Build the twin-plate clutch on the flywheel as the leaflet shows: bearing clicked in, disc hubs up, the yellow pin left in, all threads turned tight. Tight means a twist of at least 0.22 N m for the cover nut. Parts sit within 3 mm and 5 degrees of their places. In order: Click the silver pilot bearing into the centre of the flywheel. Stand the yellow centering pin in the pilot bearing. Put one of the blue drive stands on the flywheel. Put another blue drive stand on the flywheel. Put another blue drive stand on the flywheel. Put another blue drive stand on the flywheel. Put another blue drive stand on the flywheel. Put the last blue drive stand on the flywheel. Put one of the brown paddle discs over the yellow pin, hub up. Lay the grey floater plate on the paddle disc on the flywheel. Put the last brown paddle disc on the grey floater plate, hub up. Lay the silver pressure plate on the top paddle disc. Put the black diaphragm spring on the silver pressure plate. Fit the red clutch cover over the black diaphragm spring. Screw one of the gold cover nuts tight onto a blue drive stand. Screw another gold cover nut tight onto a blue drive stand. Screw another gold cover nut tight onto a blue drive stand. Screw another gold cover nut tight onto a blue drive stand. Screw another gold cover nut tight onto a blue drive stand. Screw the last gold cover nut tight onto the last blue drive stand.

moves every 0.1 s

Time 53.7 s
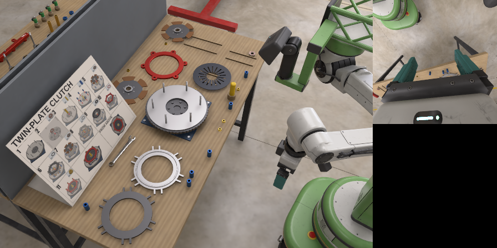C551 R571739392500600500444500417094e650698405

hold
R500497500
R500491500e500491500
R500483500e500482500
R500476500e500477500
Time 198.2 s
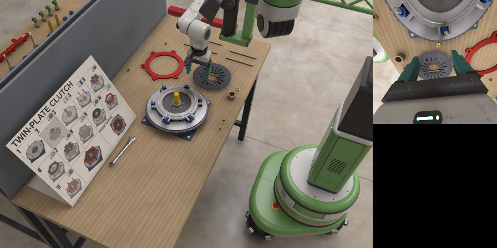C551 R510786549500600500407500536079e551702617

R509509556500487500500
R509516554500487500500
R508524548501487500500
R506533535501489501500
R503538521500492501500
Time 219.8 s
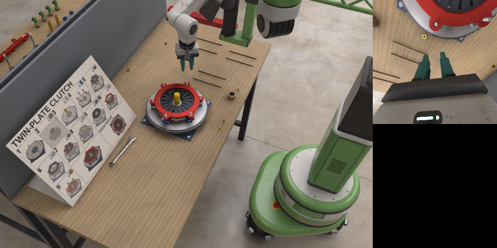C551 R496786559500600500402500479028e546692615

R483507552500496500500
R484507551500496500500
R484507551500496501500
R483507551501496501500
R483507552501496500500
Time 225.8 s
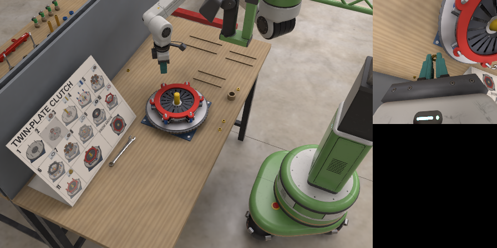C551 R471785550500600500519500402012e526696606

R501490454500479500500
R501494463499483500500
R500501477499488500500
R501508488500492500500
R501508496
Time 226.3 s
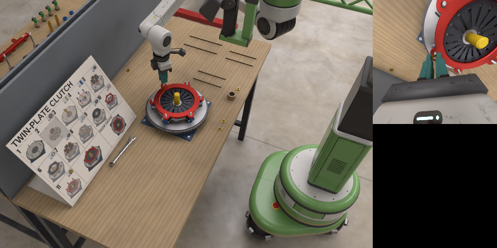C551 R471786536500600500542500409012e516696599

hold
hold
hold
R500501500
R499502501
R499504501
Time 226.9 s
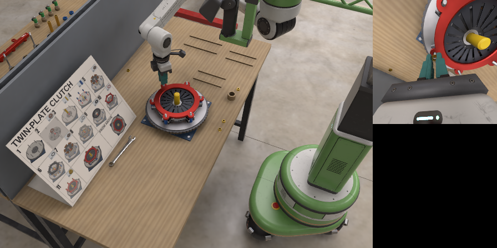C551 R471787536500600500542500409012e516697598

R500504500
R501505500
R500505500
R500505500
R500504500
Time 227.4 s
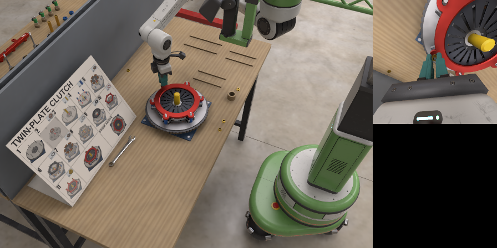C551 R471789536500600500542500409012e516698598

R500503500
hold
hold
R500500501500523500500
R500500501500547500500
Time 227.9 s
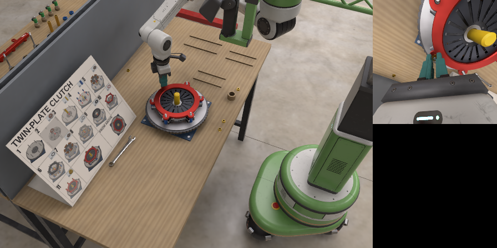C551 R471790536500600499522499402012e516699598

R500500501500557500500e501505502
R500500500500558500500
R500500500500558500500
R500500500500558500500
R500500500500558500500
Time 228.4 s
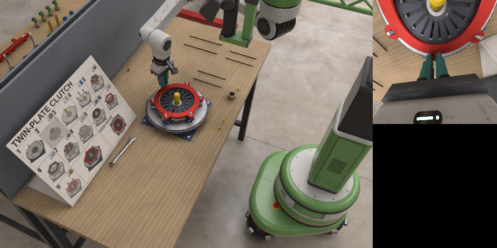C551 R471790536500600500426500432012e516701599

R500500500500558500500e501507500
R500500500500558500500
R500500500500558500500
R500500500500558500500
R500500500500557500500
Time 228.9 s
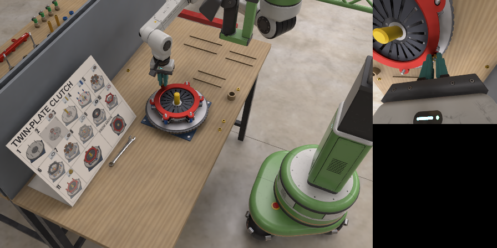C551 R471790536500600500405500530012e517704599

R500500500500557500500
R500500500500558500500
R500500500500558500500
R500500500500558500500
R500500500500558500500
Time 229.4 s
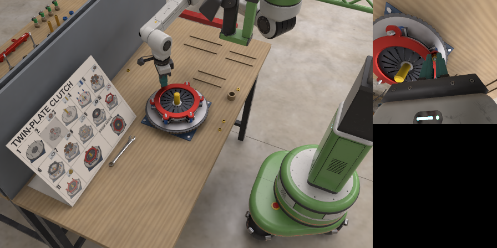C551 R471790536500600500478500598012e518706599

R500500501500558500500
R500500501500558500500
R499500501500558500500e503512501
R499500500500558500500
R500500501500558500500
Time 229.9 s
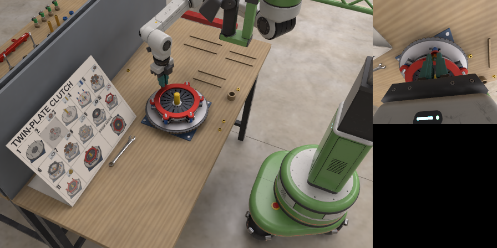C551 R471790536500600500574500568012e519711600

R500500501501558500500
R500500501501556500511
R500500501500546500500
R500500501500530500500
R500500501500496500500
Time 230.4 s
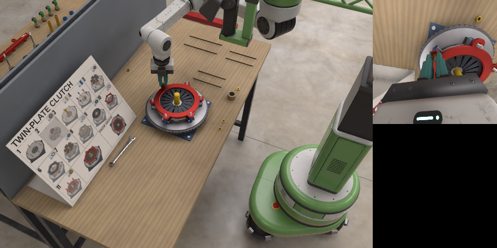C551 R471790536500600500600500499012e521715600

R500500501501462500500
R500500500501445500500
R500500499500442500500
R500500500500442500500
R501500500500442500500
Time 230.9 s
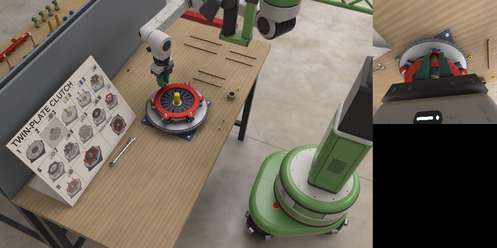C551 R471790536500600501557499582023e519710600

R500499499500442500500
R500499500500442500500
R500500500500442500500
R500500500500442500500e499498499
R500499500500442500500
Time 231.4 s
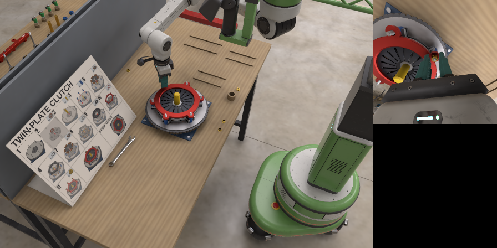C551 R471790536500600501457499590023e518707599

R501499500500442500500
R501500500500442500500
R500500500500443500500
R500500500500443500500
R500499500500442500500
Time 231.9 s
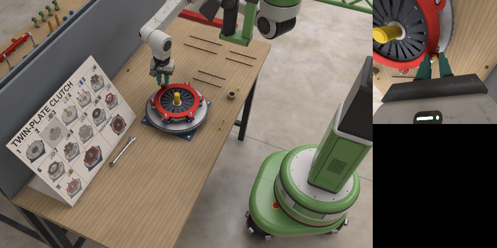C551 R471790536499600500400499509023e517703599

R500499500500442500500
R500500500500442500500
R500500499500442500500
R500499500500442500500
R500499500500442500500e500499500
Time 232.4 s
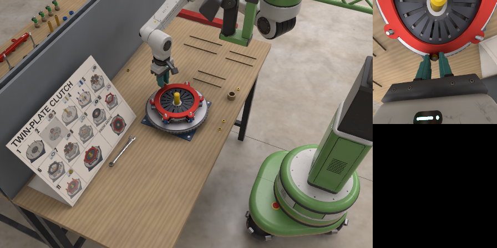C551 R471790536499600500443499418023e516701598

R500500500500442500500
R500500500500442500500
R500499500501444500477
R501500500501454500500
R501500500500470500500
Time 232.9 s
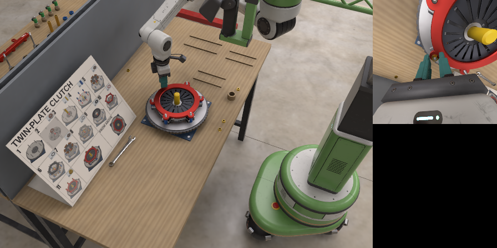C551 R471790536500600500532500405023e516699598

R500500500500505500500
R500500500500538500500
R500500500500554500500
R500500500500558500500
R500500500500558500500
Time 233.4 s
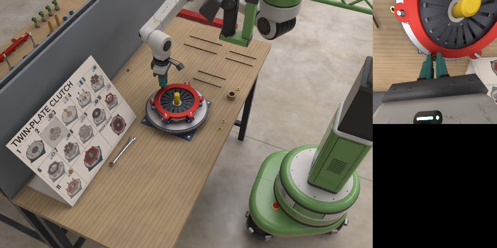C551 R471790536500600500460500408012e516700598

R500500500500558500500e503506503
R500500500500558500500
R500500500500558500500
R500500500500558500500
R500500500500558501500
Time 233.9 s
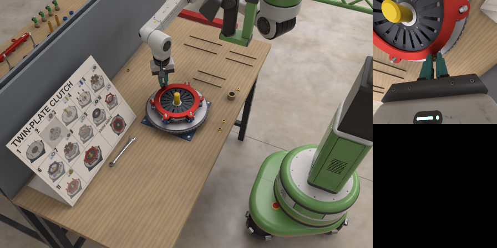C551 R471790536500600500401500489012e516703599

R500500500500558501500
R500500500500558500500
R500500500500558500500
R500500500500558500500
R500500500500558500500
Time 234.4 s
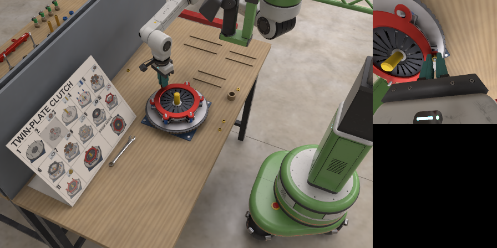C551 R471790536500600500441500580012e517705599

R500500501500558500500e503508502
R500500501500558500500
R500500501500558500500
R500500500500558500500
R500500500501558500500e503511501
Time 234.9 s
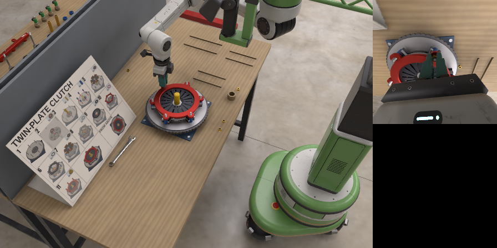C551 R471791536500600500540500592012e518709600

R500500501501558500500
R500500501500558500500
R500500501500558500500
R500500501500556500511
R500500501500546500500
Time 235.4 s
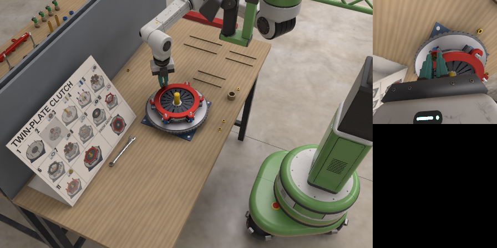C551 R471791536500600499599500514012e520714600

R500500501500533500500
R500500501501518500500
hold
R500499499500501500500
hold
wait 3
